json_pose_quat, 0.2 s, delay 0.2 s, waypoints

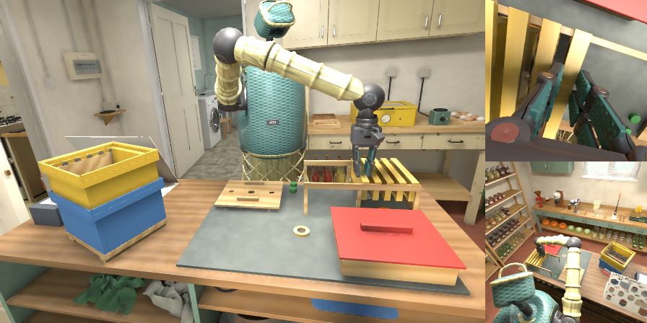R 675 279 148, 1 0 -100, -12 -99 0, 19. Base. Camera 1518 -21 497, -94 -10 -34, -8 99 -7
{"arm": {"position": [0.675, 0.279, 0.148], "rotation": [0.002, 0.998, -0.062, 0.004], "gripper": 0.019}, "base": [0.000, 0.000, 0.000]}

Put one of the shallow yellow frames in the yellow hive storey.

{"arm": {"position": [0.675, 0.279, 0.170], "rotation": [-0.003, 0.998, -0.062, 0.003], "gripper": 0.010}}
